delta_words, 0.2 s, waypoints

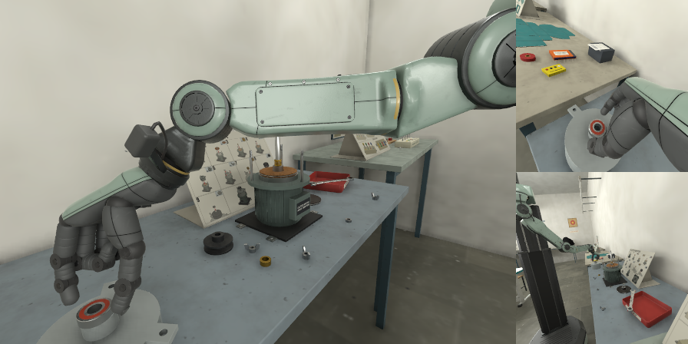R -209 210 253, -7 94 -33, -98 0 22, 34, tips 20 19 149, 19 93 150, 8 53 89, -13 48 80. Base. Camera 337, -1 24 97, 100 4 0

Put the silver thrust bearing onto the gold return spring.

R down 10 near 1 tipaway 0t500499500i500499500m500500500r500500500 B500500500
